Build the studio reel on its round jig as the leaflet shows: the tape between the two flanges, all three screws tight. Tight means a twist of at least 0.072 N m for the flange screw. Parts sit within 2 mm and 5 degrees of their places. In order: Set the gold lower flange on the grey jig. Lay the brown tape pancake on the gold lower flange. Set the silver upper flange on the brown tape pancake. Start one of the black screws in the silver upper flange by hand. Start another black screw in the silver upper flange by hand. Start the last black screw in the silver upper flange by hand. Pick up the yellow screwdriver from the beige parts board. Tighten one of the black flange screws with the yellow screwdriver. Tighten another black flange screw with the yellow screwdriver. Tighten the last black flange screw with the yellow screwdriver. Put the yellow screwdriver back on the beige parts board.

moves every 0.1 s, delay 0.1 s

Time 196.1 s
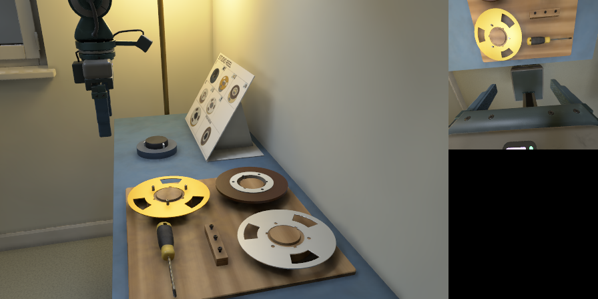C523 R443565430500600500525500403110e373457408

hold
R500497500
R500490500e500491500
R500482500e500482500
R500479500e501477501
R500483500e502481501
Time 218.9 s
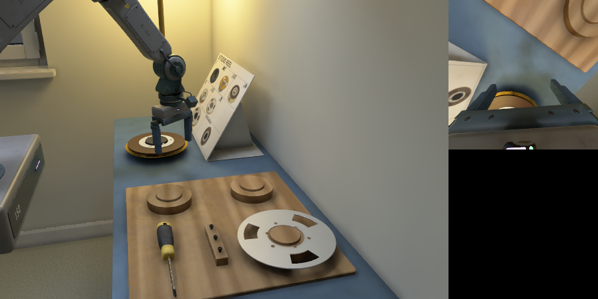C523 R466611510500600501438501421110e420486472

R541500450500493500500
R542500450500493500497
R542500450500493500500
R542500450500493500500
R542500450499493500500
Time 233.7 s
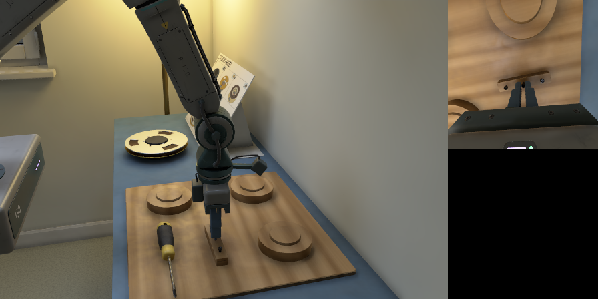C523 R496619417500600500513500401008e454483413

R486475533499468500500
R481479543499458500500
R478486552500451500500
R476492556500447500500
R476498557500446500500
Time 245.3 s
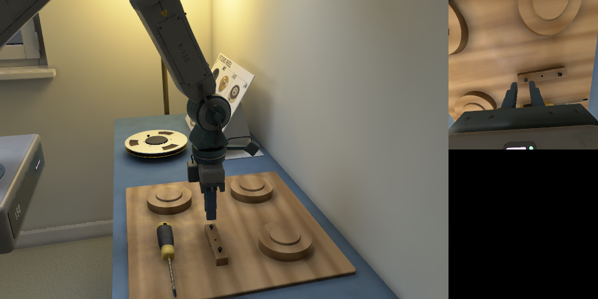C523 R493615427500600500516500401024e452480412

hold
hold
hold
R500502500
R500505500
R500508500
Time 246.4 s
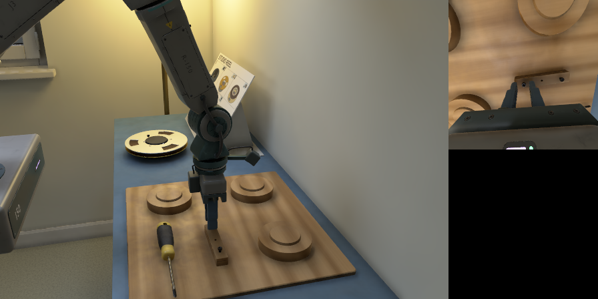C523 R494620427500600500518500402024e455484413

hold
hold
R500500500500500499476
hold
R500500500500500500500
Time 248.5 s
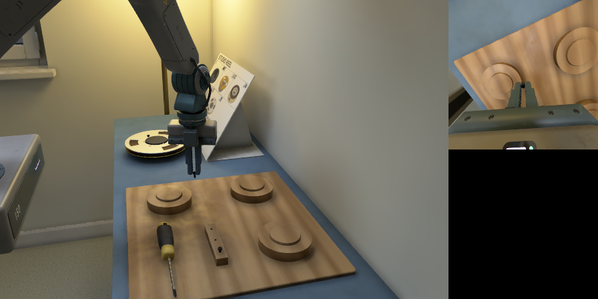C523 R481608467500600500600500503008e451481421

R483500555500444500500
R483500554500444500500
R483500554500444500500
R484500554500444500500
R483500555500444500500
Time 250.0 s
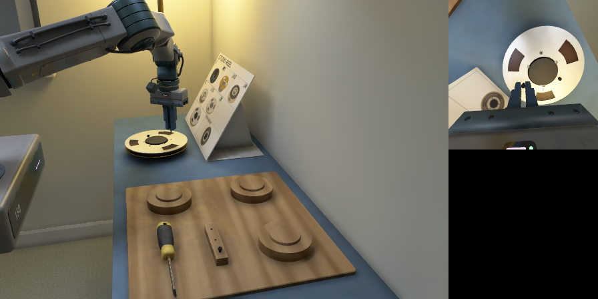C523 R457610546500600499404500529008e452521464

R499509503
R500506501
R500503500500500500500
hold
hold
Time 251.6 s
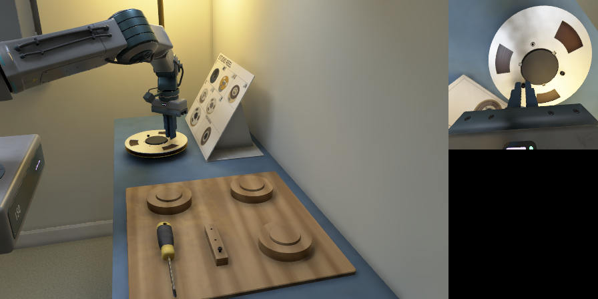C523 R457618549500600500413500550008e450527468

hold
R500502500
R500504500500502500500
R500504500500514500500
R500504500500528500500
R500502500500543500500
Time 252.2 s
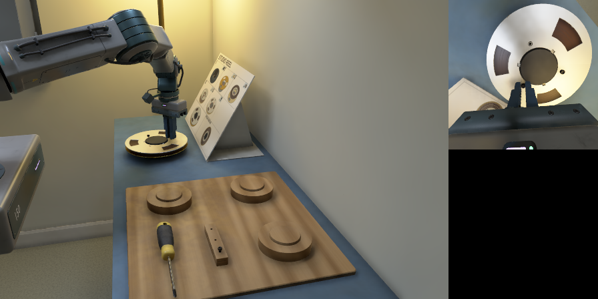C523 R457619549500600500418500557008e450527468

R500502500500554499500e495494504
R500502500500559499500
R500502500501560500500
R500502500501560500500
R500502500500560500500
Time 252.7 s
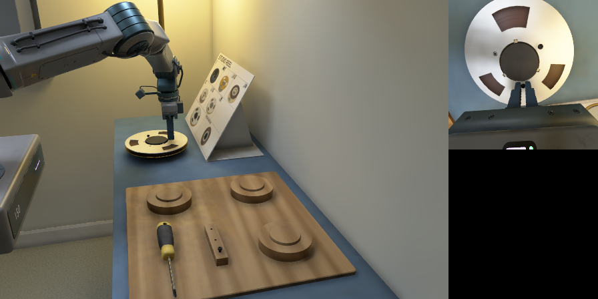C523 R457619549500600500492500600008e448523470

R500502500500560500500e493494506
R499502500500561500500
R499502501500561500500
R499502501500560500500
R500502502501560500500
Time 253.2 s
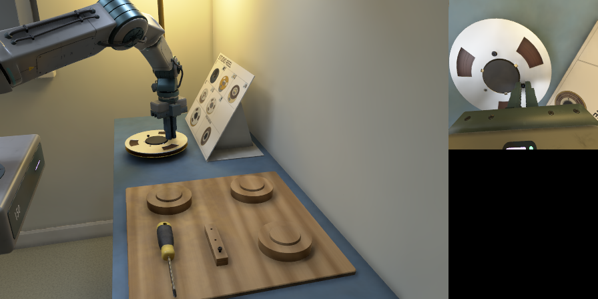C523 R457619549500600500582500557008e444519473

R500502501501560500500
R500502501501560500500
R500502501500560500500e490495507
R500502502500560500500
R500502502501561500500
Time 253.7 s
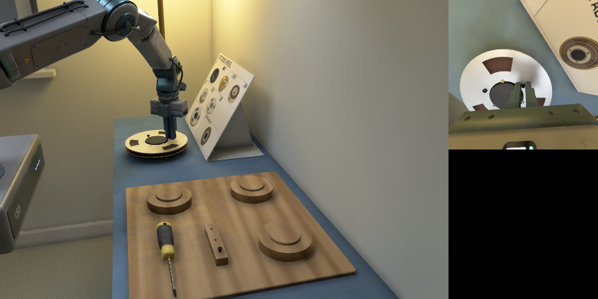C523 R457619549500600500591500458008e438515476

R500502502501561500500
R501502501501560500500
R501502501500560500500
R501502501500560500500
R501502501500560500500e488498507
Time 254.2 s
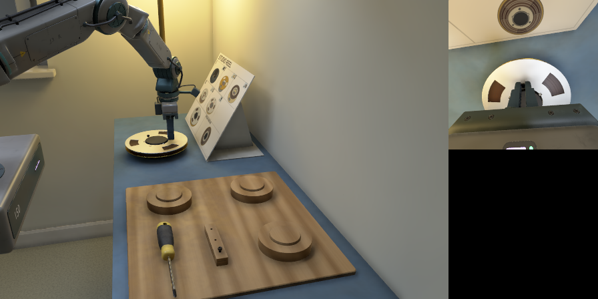C523 R457620549500600500509500400008e432512480

R501502501501560500500
R500502501501560500500
R500503501501560499500
R500503502500560499500
R500503502500560500500
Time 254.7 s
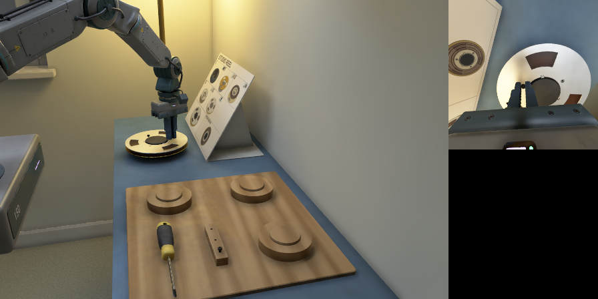C523 R457619549500600500419500442008e425511484

R500503502501560500500
R500503501501557499500
R500503502500537499500
R501503502500516499500
hold
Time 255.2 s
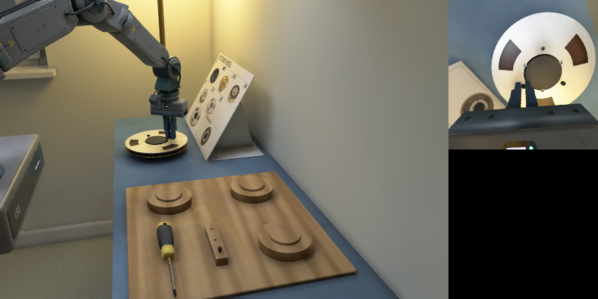C523 R457619549500600499405500530008e418511488

hold
R501503502501499500510
hold
hold
R500503500
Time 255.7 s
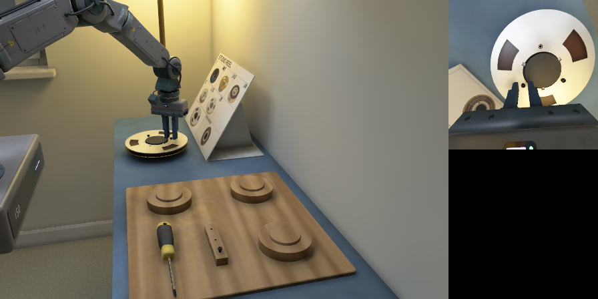C523 R457619549499600500405500533018e418511488

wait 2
R500499500
R500495498e494495501
R502486490500496499500e493484497
R505479480500492499500e497474490
R511479465500486500500e506466481
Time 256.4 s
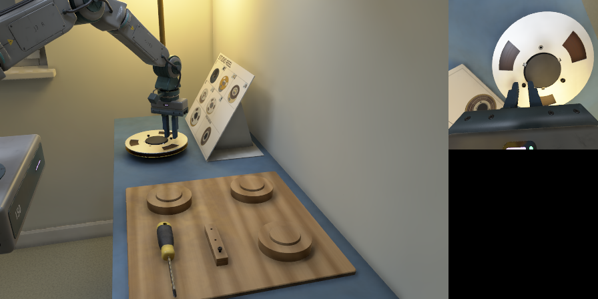C523 R458617548500600500405500531018e416508488

R515485452500481500500
R517492443500478500500
R518496439500476500500
R519499437499476500500
R519500438499476500500
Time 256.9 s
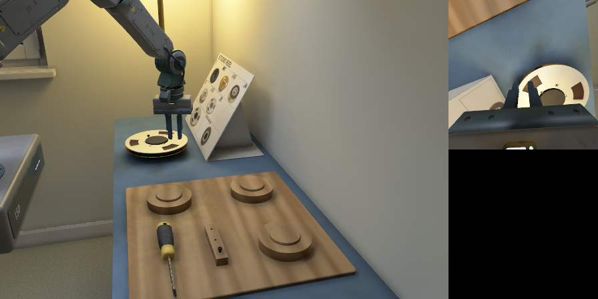C523 R465611524500600500400500499018e423491475

R518500438500476500500
R518500437500475500505
R519500437499475500500e524485459
R519500438499475500505
R519500438500476500500
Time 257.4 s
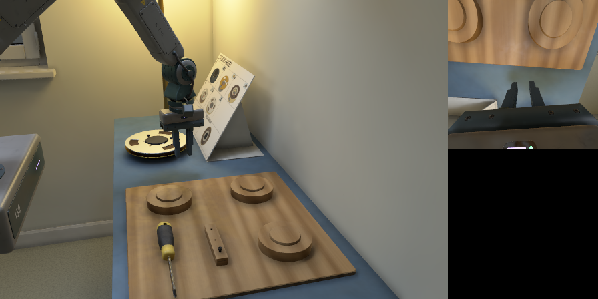C523 R474610493500600500410500457023e434481456

R518500437500476500500
R518500437499476500500
R518500437499475500500
R518500437499475500500
R519500437500476500500
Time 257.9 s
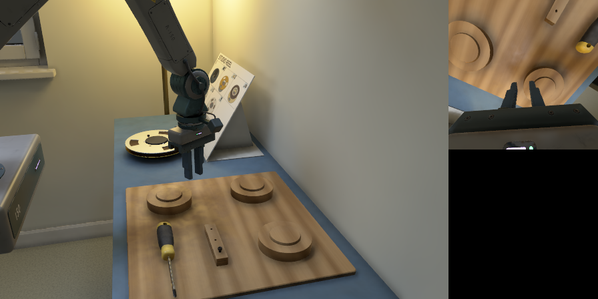C523 R483610462500600500435500424024e443477435

R519500438500476500500e513501448
R519500437499476500500
R518502437499476500500
R517504439499476500500
R516509443500478500500
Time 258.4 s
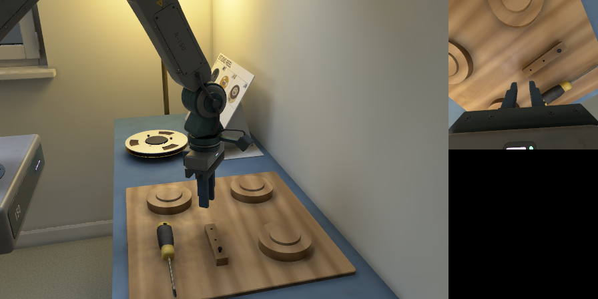C523 R492611430500600500473500404024e449477409

R515511450500480500500
R511512464500486500500
R507509478499491500500
R502505490499496500500
R501502496
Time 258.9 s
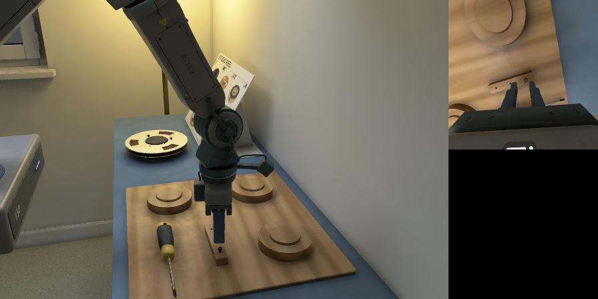C523 R498616408500600500502500400024e453483392

R500500499500500500500
hold
hold
R500502500
R500505500
R500508500
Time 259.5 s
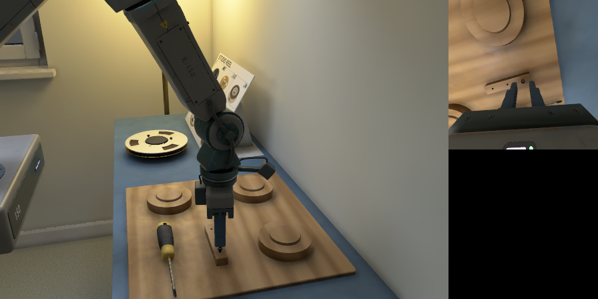C523 R498616407500600500504500400024e453483392

R500510500
R500510501
R500508501
R500505500
R500503500
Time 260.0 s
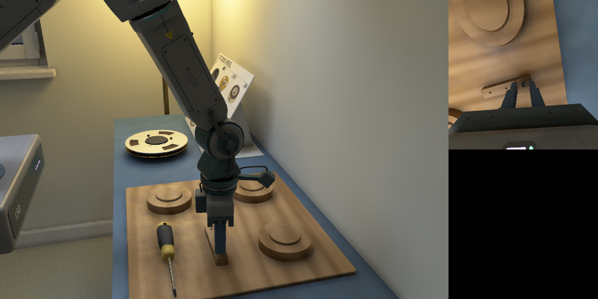C523 R499620408500600500503500400024e455486393

R500502500
hold
hold
R499500500500500500476
hold
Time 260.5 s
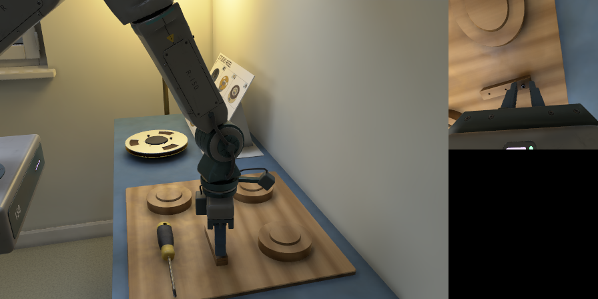C523 R499621407500600500503500400024e456487393

hold
hold
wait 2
R500496500500499500500
R499490502500497500500
R496482510500490500500e490488497
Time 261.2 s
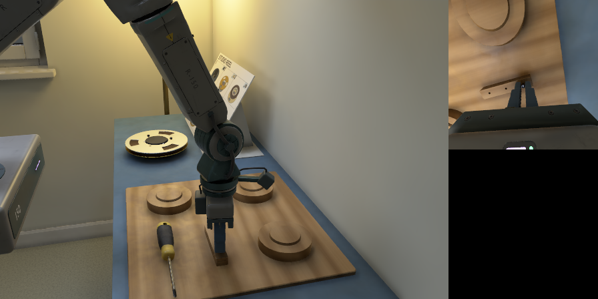C523 R498620408500600500505500400008e455486393

R491475520500480500500
R485474533500465500500
R481478543500454500500
R478486549499447500500
R477493552499445501500
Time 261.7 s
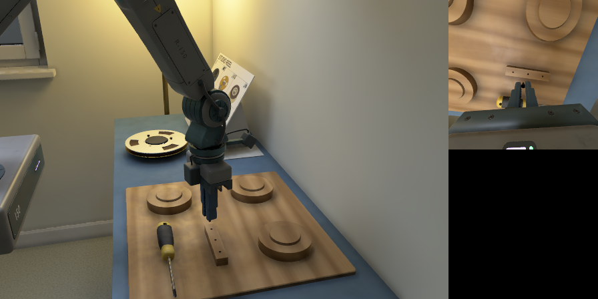C523 R491609425500600500563500422008e449478396

R477498553500444501500e505503511
R477500553500444501500e508507511
R477500552500444500500e509508514
R476501553500444500500e509510517
R477500553500445500500e510512518
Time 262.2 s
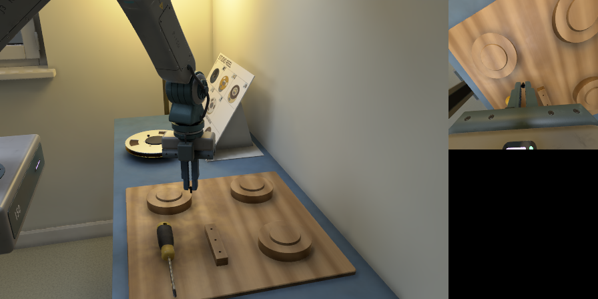C523 R480608448500600499600500500008e452480401

R477500552500445500500e512515519
R477500552500444500500
R476501553500444500500
R477500553500444500500
R477499553500444500500
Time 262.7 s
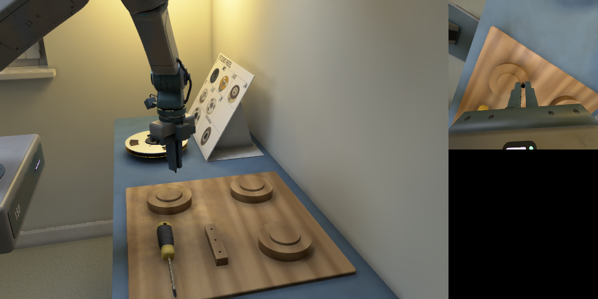C523 R467609478500600500548500588008e458489415

R477500552500444500500e511525528
R477500553500444500500e510527530
R477500553500444500500e508528532
R476500553500444500500
R476500552500443500500
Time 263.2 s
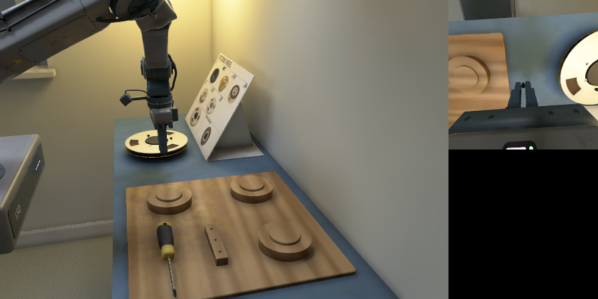C523 R457609501500600500462500593008e462500427

R477500552500443500500
R477500552500444500500e496528539
R477501550500446500500e493528539
R480503543500453500500e492526535
R484505534500462500500
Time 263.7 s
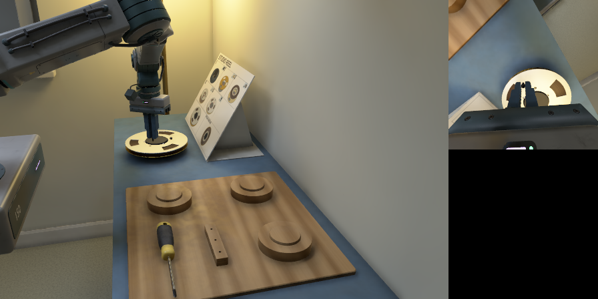C523 R445609527500600500402500522008e461513447

R491508521500476500500
R496510511501488500500
R499509503501496500500
R500507500
hold
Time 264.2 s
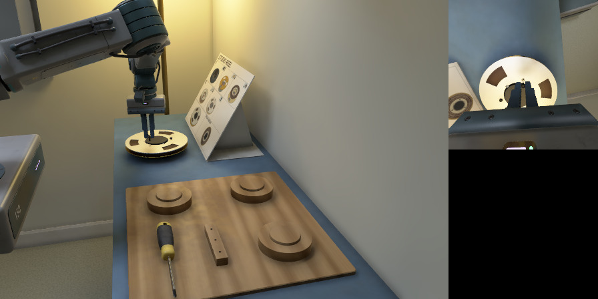C523 R442613535500600500400500491008e458520456

hold
hold
R500502500
R500504500
R500506500
R500507500500501500500
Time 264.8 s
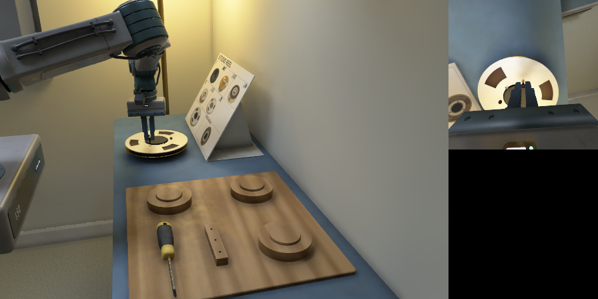C523 R442615535500600500400500491008e458521456

R500507500500509500500
R500506500500518500500
R500504500500524500500
R500503500500524500500e499501502
R500501500500516500500
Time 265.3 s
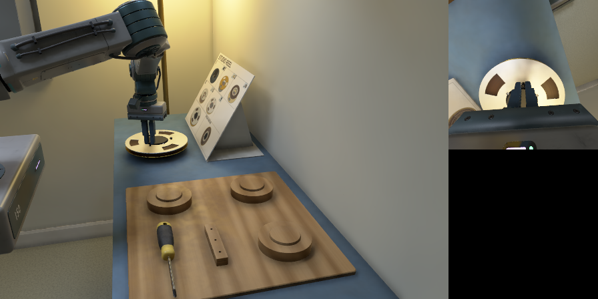C523 R442618535500600500401500517008e457522457

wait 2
R500500500
hold
R500501500
R500503500
R500504500500508500500
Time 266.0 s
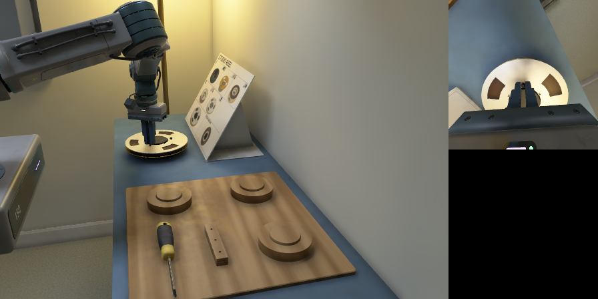C523 R442618535500600500403500526008e457522457

R500503500500521500500
R500502500501537500500
R500502500501550500500e496492503
R500502500501558500500
R502502501500561500500
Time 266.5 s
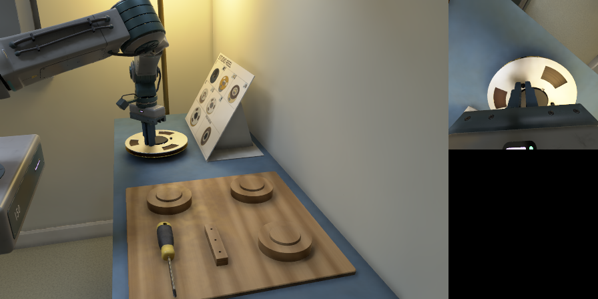C523 R442619535500600500424500566008e456520458

R501502501500562500500e493491506
R501502500500562500500
R501502500500562500500
R501502500500561500500
R501502500500561500500e490489507
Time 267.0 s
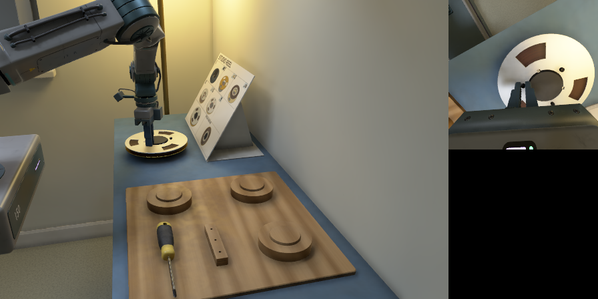C523 R442619535500600500521500598008e452514461

R501502500500561500500
R501502500500562500500
R501502500500562500500
R501502500500562500500e487489509
R501502500500561500500
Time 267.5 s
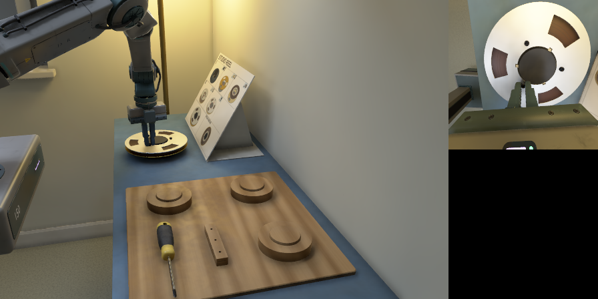C523 R442619535500600500596500529008e446507465

R501502500500561501500
R500502500501561500500
R500502500500562500500e484490510
R500502500500562500500
R502502501500562500500
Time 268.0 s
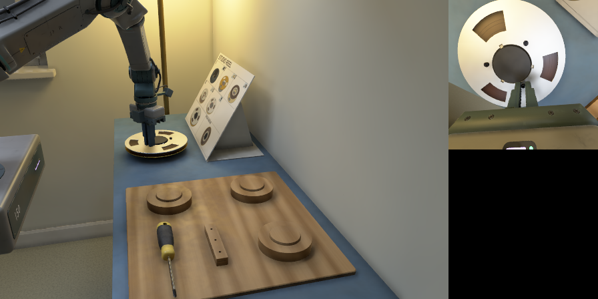C523 R442619535500600500572500431009e439502469

R502502502500562500500
R502503501500561500500
R502503501501561500500e482495510
R502503500500561500500
R502503500500562500500
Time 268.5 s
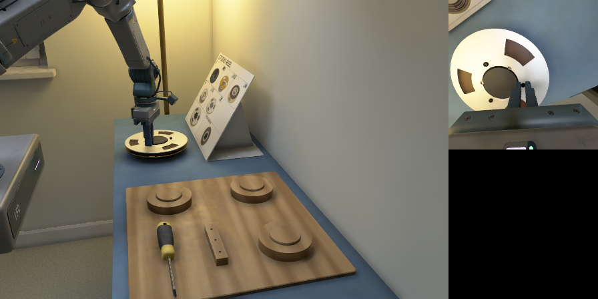C523 R442619535500600500474500403008e429498475

R501503500500562500500
R501503500500561500500e481498511
R501503499499561500500
R500503499499561501500e476501514
R500503499500549501500e474502514
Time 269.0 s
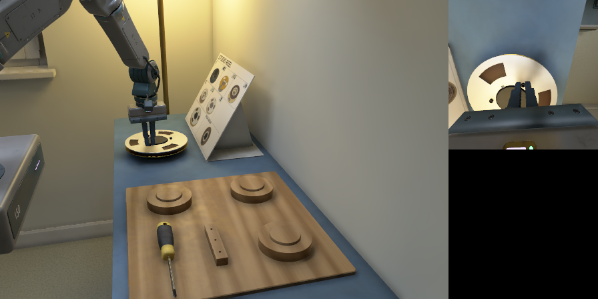C523 R442619535500600500401500486008e417495481

R500503499500526500500
hold
R500503499499501500500
hold
hold
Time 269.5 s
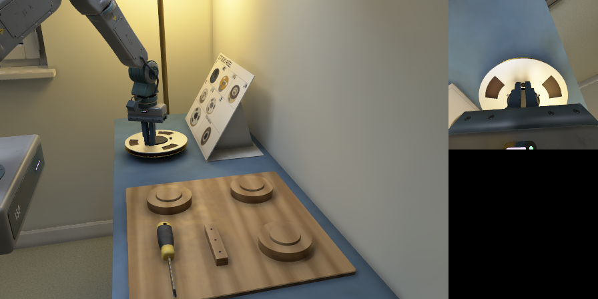C523 R442619535500600501402500520008e412495483

R500503499499499500510
hold
hold
hold
hold
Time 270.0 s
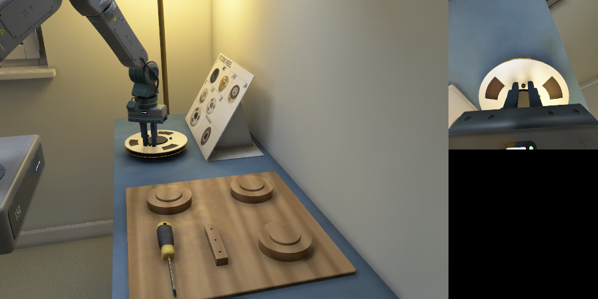C523 R443620535500600500402500520018e412496483

hold
R500496500
R500491498501497500500e497492497
R502484490503490500500e499482490
R505480481505480500500
R509481468509468501500
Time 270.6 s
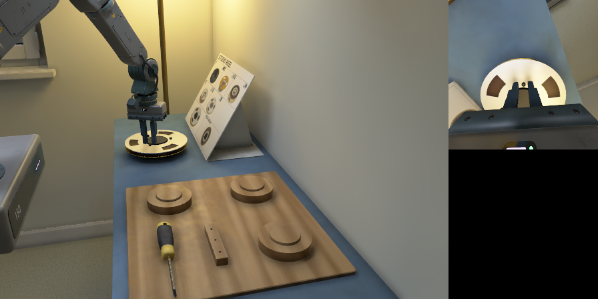C523 R442617534500600501401500514018e412493482

R510486458512457503500
R510492452512452505500
R510496452512451506508
R509499450511450508500e564507432
R508500447510448511519e561516431
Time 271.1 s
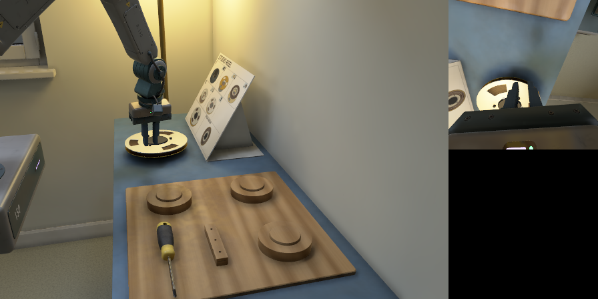C523 R447610514488598516415498447026e433481457

R508499443508446513500e552524438
R508499442506446514509e542527450
R509499441502446515500e532528464
R510499439499446515500
R511499438496446515500
